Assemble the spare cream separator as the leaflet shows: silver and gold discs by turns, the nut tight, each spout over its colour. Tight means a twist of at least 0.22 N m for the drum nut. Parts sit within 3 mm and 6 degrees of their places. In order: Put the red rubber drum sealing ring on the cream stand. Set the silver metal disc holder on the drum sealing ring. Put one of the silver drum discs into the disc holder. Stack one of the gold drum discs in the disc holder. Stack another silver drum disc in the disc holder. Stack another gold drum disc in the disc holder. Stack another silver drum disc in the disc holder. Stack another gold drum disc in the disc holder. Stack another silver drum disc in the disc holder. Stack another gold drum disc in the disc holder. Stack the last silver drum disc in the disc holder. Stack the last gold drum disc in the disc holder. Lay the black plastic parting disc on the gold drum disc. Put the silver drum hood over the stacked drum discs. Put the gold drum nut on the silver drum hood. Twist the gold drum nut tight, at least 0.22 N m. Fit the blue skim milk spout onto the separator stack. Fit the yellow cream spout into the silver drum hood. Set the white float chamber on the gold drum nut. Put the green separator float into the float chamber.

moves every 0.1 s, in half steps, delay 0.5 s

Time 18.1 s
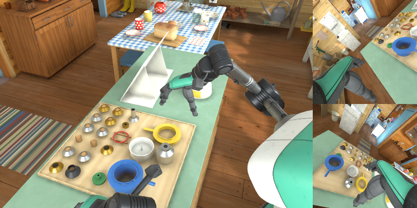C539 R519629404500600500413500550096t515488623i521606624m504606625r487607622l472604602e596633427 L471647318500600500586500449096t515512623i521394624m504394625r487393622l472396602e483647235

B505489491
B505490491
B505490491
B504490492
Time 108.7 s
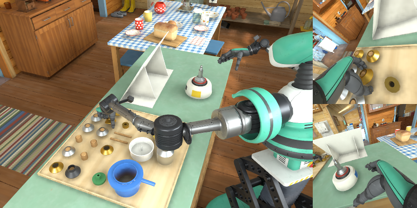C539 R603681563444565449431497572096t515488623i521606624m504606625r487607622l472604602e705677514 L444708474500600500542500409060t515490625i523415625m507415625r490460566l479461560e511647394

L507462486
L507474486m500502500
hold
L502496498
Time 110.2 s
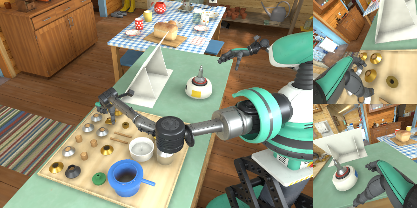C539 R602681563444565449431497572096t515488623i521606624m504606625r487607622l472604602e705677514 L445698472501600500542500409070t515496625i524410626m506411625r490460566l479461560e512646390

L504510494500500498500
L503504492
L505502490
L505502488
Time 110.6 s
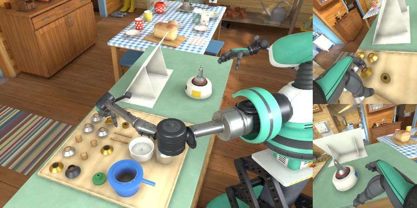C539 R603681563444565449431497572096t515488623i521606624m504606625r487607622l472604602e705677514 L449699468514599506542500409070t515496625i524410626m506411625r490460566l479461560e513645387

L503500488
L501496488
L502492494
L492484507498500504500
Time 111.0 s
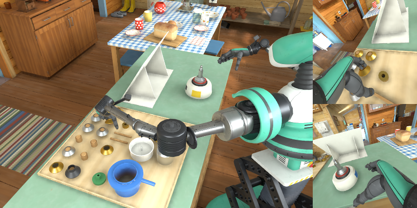C539 R603681563444565449431497572096t515488623i521606624m504606625r487607622l472604602e705677514 L450701466516598507543500410071t515496625i524410626m506410625r490460566l479461560e514645386

L481480519497500508500
L468484536493500514500
L459490545491500519500
L463494543491500519500
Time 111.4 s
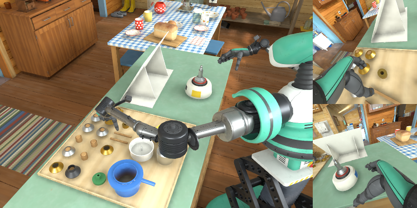C539 R603681563444565449431497572096t515488623i521606624m504606625r487607622l472604602e705677514 L450701464516598507543500409071t515496625i524410626m506410625r490460566l479461560e514645384

L472494530493500514500
L485496515
L494498504498500504500
hold
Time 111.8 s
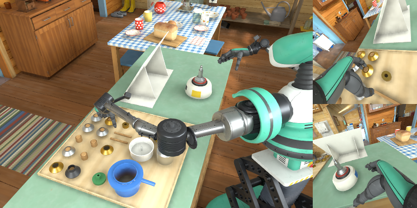C539 R603681563444565449431497572096t515488623i521606624m504606625r487607622l472604602e705677514 L447698467510599505543500410070t515496625i524410626m506411625r490460566l479461560e513645388

hold
hold
L508516503
L514532507
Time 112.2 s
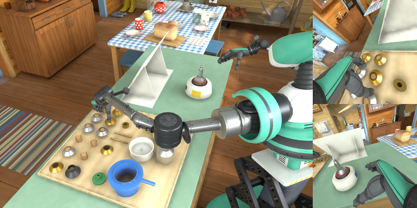C539 R602681563444565449431497572096t515488623i521606624m504606625r487607622l472604602e705677514 L441697474501600500542499409070t515496625i524410626m506411625r490460566l479461560e511646395

L514542507
L510544505
L506538502
L504528500
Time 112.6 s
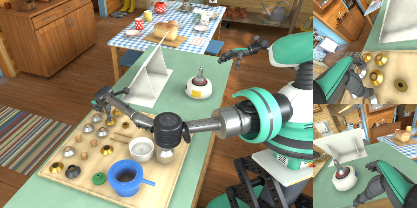C539 R603681563444565449431497572096t515488623i521606624m504606625r487607622l472604602e705677514 L440697474500600500543500409070t515496625i524410626m506411625r490460566l479461560e511646395

L502514500
hold
hold
Lt500499500i500502500m500503500
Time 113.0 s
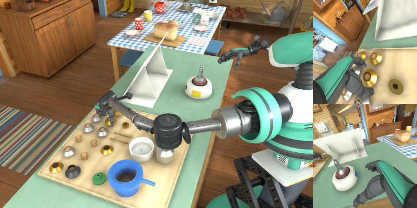C539 R603681563444565449431497572096t515488623i521606624m504606625r487607622l472604602e705677514 L443704475500600500543499410070t515496625i524410626m506411625r490460566l479461560e511647395

Lt500493500i500508500m500508500
Lt500489500i500511500m500512500
Lt500489500i500511500m500511500
Lt500491500i500505500m500505500
Lt500498500i500504500m500503500
Lt500498500
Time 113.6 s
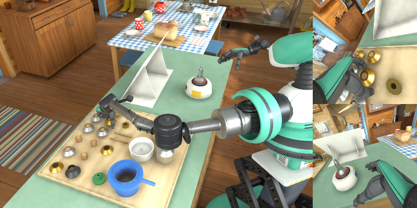C539 R603681563444565449431497572096t515488623i521606624m504606625r487607622l472604602e705677514 L443708475500600500543500410070t515496625i524411626m506411625r490460566l479461560e511648395

Lt500498500i499503500m500502500l500500499
Lt500492499i499505499m500504499r500500497l500500498
Li499506499m500504499l501500497
Li500503500m500502500r500500497
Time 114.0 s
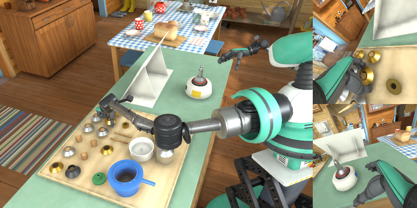C539 R603681563444565449431497572096t515488623i521606624m504606625r487607622l472604602e705677514 L443708475500600500543500410046t515485625i524423626m506423625r490460566l479461560e511648395

Lt500504500i500497500m500497501r500500502l500500502
Ll500500502
Li500495500
Li500498500l500500501
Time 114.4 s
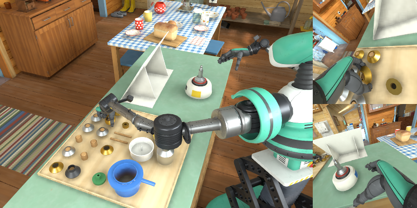C539 R603681563444565449431497572096t515488623i521606624m504606625r487607622l472604602e705677514 L443708475500600500543500410043t515483625i524424626m506425625r491460566l479461559e511648395

Lm501499500
hold
Lt500502500i500498500m501496500
Lt500508500i500492500m500490500
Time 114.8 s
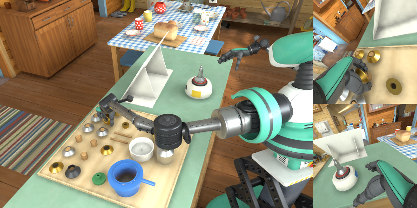C539 R603681563444565449431497572096t515488623i521606624m504606625r487607622l472604602e705677514 L443708475500600500543500410039t515480624i523426625m506426625r491460565l479461559e511648395

Lt500513500i500487500m500483500
Lt500517500i500484500m500477499
Lt500513500i500488500m499479498
Lm499485498
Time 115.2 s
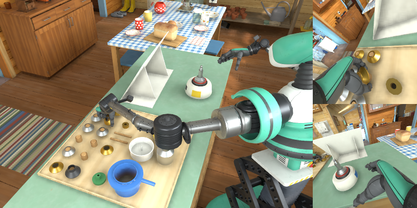C539 R603681563444565449431497572096t515488623i521606624m504606625r487607622l472604602e705677514 L443708475500600500543500410042t515482624i523424625m506425625r491460566l479461560e511648395

Lm500501500
Lm500508502
Lm500509502
hold
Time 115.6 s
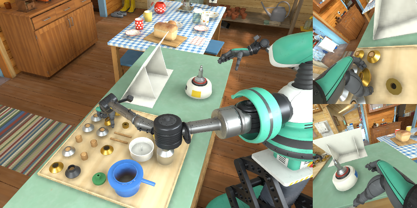C539 R603681563444565449431497572096t515488623i521606624m504606625r487607622l472604602e705677514 L443708475500600500543500410070t515494624i523411625m507408625r491460566l479461560e511648395

Lm500503500
hold
L500498500m500502500
L500488500
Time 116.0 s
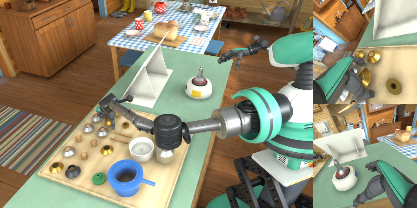C539 R603681563444565449431497572096t515488623i521606624m504606625r487607622l472604602e705677514 L443708475500600500543500410085t515502624i523405625m506400624r491460566l479461560e511648395

L500476500
L500466500m500499500
L500462498
L502462496
L505466490
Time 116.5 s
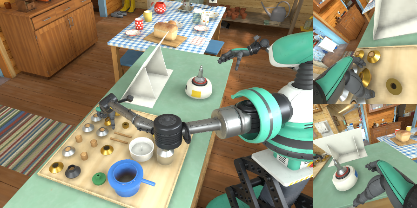C539 R603681563444565449431497572096t515488623i521606624m504606625r487607622l472604602e705677514 L443708475500600500543499410082t515502624i523405625m506405625r491460566l479461560e511648395

L507472488
L507478488
L503486492
L502494496
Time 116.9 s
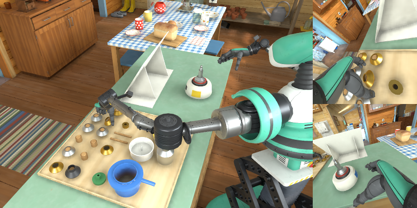C539 R603681563444565449431497572096t515488623i521606624m504606625r487607622l472604602e705677514 L443701475500600500542500409082t515502624i523405625m506405625r491460566l479461560e511647394

hold
hold
hold
Lm500501500
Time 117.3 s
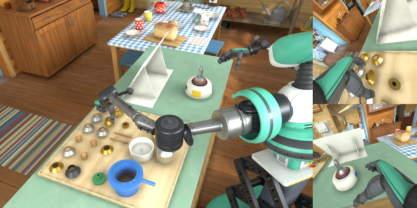C539 R603681563444565449431497572096t515488623i521606624m504606625r487607622l472604602e705677514 L444697473500600500543500409082t515502624i523405625m506405625r491460566l479461560e512646391

Lt500502500i498497500m499511499
Lt500506500i495493500m499535485
Lt500509499i493492499m500548462
Lt500508499i494494499m501536455
Lm501516466
hold
Lm500501495
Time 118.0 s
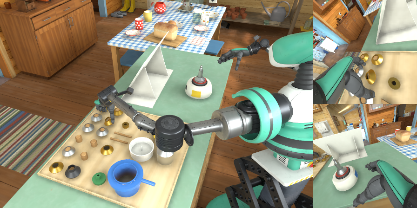C539 R603681563444565449431497572096t515488623i521606624m504606625r487607622l472604602e705677514 L444696473500600500543500409082t515502624i523404625m506407625r491460566l479461560e512646391

Li500498499
hold
L502500494502500498500
L503502484503500492500
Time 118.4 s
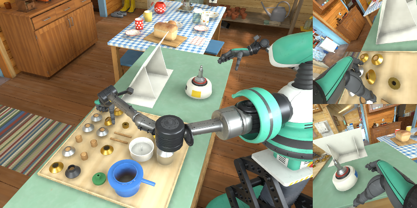C539 R603681563444565449431497572096t515488623i521606624m504606625r487607622l472604602e705677514 L444696473500600500543500409071t515512623i516396624m506456577r491460566l479461560e512646391

L504508470507500486500
L505512458511500479500
L507514453511500479500
L507514461509500481500
L504516474505500488500
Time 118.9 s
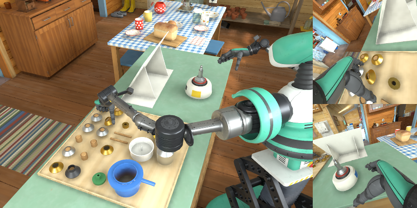C539 R603681563444565449431497572096t515488623i521606624m504606625r487607622l472604602e705677514 L445696472501600500542500409070t515512623i515398625m506456575r491460566l479461560e512646391

L503518490504500494500
L504514498
L506506502
L510502501
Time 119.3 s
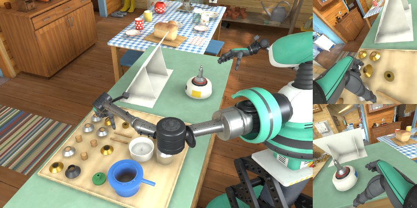C539 R602681563444565449431497572096t515488623i521606624m504606625r487607622l472604602e705677514 L446698465513599506542500409070t515512623i516398625m506456575r491460566l479461560e513645387

L512500501
L512500501
L510500503
L510500503
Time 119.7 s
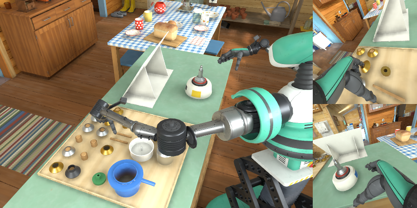C539 R602681563444565449431497572096t515488623i521606624m504606625r487607622l472604602e705677514 L447701462519598509542500409070t515512623i516398625m506456575r491460566l479461560e513645386

L512498503
L510496501i499495498
L508490501
L502486502i500496499
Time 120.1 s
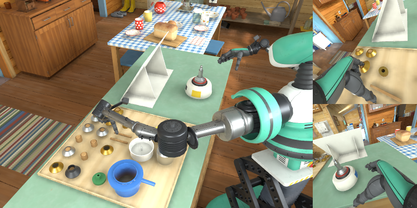C539 R603681563444565449431497572096t515488623i521606624m504606625r487607622l472604602e705677514 L449702462519598509542500409070t515512623i515398625m506456575r491460566l479461560e514645385

L495482508500500498500
L483484517
L472492528
L462498535
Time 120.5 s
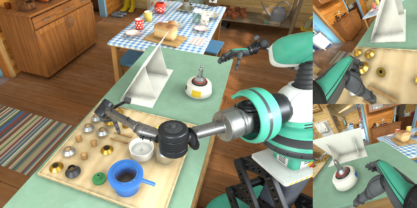C539 R603681563444565449431497572096t515488623i521606624m504606625r487607622l472604602e705677514 L451702463518598509542500409070t515512623i515398625m506456575r491460566l479461560e515644383

L458500537
L464502532
L472500526
L481498517
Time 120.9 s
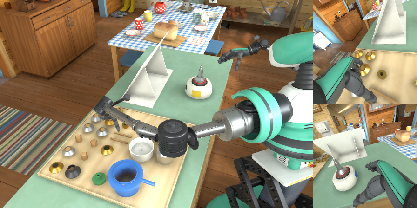C539 R603681563444565449431497572096t515488623i521606624m504606625r487607622l472604602e705677514 L450698465519598509542500409072t515512623i515395624m506456575r491460566l479461560e514645385

hold
L498500502
L500500498
hold
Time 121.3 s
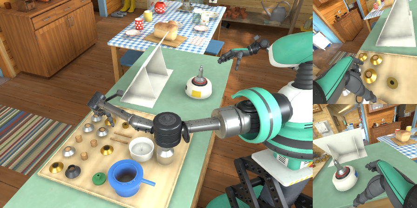C539 R602681563444565449431497572096t515488623i521606624m504606625r487607622l472604602e705677514 L443699472520598509542499409072t515512623i515394624m506456575r491460566l479461560e510647398

hold
hold
Lt500490502i500505502
Lt500485502i499511502
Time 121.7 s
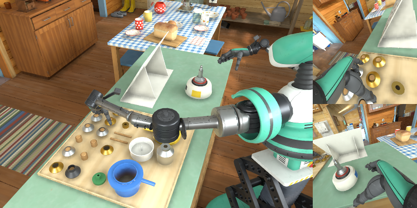C539 R603681563444565449431497572096t515488623i521606624m504606625r487607622l472604602e705677514 L440699474520598509542500409072t515512623i515394624m506456575r491460566l479461560e509648403

Lt500485499i500512501
Lt500489495i500512497
Lt500491489i500510491
Lt500497494i500506494
Lt500498494i500504493
Lt500497498i500503500m500500499l500500499
